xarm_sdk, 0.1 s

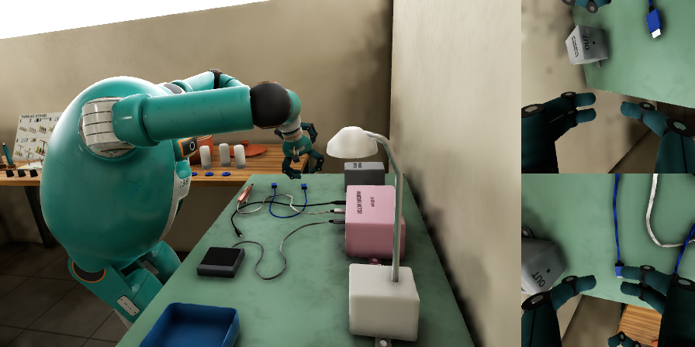R 507 99 62, 25 27 -93, -96 16 -21, 30, tips 0 -24 130, 12 23 131, -12 23 130. L 544 242 114, 71 -31 -64, -54 34 -77, 30, tips 0 24 130, 12 -23 130, -12 -23 130. Base. Camera 384 -936 434, -2 95 -32, 100 -1 -9
right.set_servo_cartesian([506.9, 99.2, 62.4, -167.2, 17.3, -95.8])
right.set_gripper_position(202)
right.move_thumb(0.0, -23.9, 129.8)
right.move_index(11.5, 23.3, 130.9)
right.move_middle(-11.5, 23.1, 130.5)
left.set_servo_cartesian([544.1, 241.6, 113.7, -129.6, 4.2, -117.3])
left.set_gripper_position(205)
left.move_thumb(0.0, 24.3, 129.7)
left.move_index(11.5, -23.5, 130.5)
left.move_middle(-11.5, -22.8, 130.3)
base.move(0.0, 0.0, 0.0)

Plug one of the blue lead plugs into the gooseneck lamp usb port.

right.set_servo_cartesian([502.6, 117.9, 45.6, -176.6, 11.8, -94.9])
right.move_thumb(0.0, -23.9, 129.9)
right.move_index(11.5, 23.2, 131.0)
right.move_middle(-11.5, 22.9, 130.5)
left.set_servo_cartesian([544.1, 241.6, 113.7, -129.5, 4.1, -117.3])
left.set_gripper_position(207)
left.move_thumb(0.0, 24.3, 129.0)
left.move_index(11.5, -23.9, 130.6)
left.move_middle(-11.5, -22.7, 130.4)
base.move(0.0, -0.1, 0.0)
